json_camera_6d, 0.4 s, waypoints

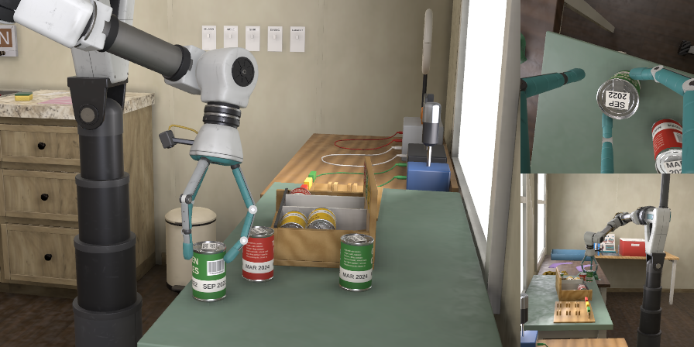R -92 125 1109, -14 99 -6, 43 11 90, 68, tips 0 -40 200, 35 20 200, -35 20 199. Base. Camera 441, 1 -98 -21
{"arm": {"position": [-0.092, 0.125, 1.109], "rotation": [-0.892, -0.101, 0.441, 0.431, 0.112, 0.896], "gripper": 0.068, "thumb": [0.000, -0.040, 0.200], "index": [0.035, 0.020, 0.200], "middle": [-0.035, 0.020, 0.199]}, "base": [0.000, 0.000, 0.000]}

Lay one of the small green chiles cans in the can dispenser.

{"arm": {"position": [-0.092, 0.125, 1.110], "rotation": [-0.892, -0.101, 0.441, 0.431, 0.112, 0.896], "gripper": 0.057, "thumb": [0.000, -0.033, 0.199], "index": [0.026, 0.015, 0.198], "middle": [-0.029, 0.016, 0.199]}, "base": [0.000, 0.000, 0.000]}
